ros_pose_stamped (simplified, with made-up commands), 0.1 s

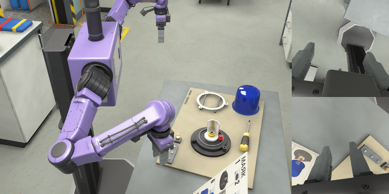R 318 -450 1007, 0 1 -100, -52 86 1, 34. L 324 273 1114, 0 0 -100, 0 -100 0, 94. Base. Camera 318 -1208 1864, -4 79 -61, 100 3 -3
right_pose: {position: {x: 0.3184, y: -0.4502, z: 1.0070}, orientation: {x: -0.268, y: 0.963, z: 0.004, w: 0.002}}
right_gripper: {position: 0.0342}
left_pose: {position: {x: 0.3237, y: 0.2730, z: 1.1141}, orientation: {x: 1.000, y: 0.001, z: 0.000, w: 0.000}}
left_gripper: {position: 0.0940}
base: {forward: 0.0000, left: 0.0000, turn_left: 0.000}

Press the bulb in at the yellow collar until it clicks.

right_pose: {position: {x: 0.3186, y: -0.4495, z: 1.0072}, orientation: {x: -0.268, y: 0.964, z: 0.004, w: 0.002}}
left_pose: {position: {x: 0.3235, y: 0.2737, z: 1.1140}, orientation: {x: 1.000, y: 0.001, z: 0.000, w: 0.001}}
base: {forward: 0.0000, left: 0.0000, turn_left: -0.055}
